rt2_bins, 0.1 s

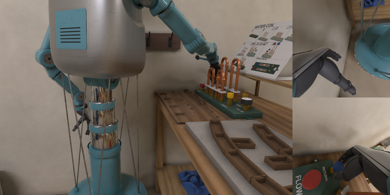R 630 -384 858, -1 0 -100, 96 -28 -1, 34, tips 15 22 124, 21 70 126, 4 71 125. L 69 255 561, -52 0 -85, -85 0 52, 96, tips 15 12 123, 21 -106 124, 4 -106 125. Base. Camera -720 -690 1078, 83 50 -25, 52 -85 0

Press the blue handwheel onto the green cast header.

0 128 128 128 128 128 128 205 128 128 128 128 128 128 128 128 128 128 128 127 128 128 128 0 128 128 128 128 128 128 128 128 128 128 128 128
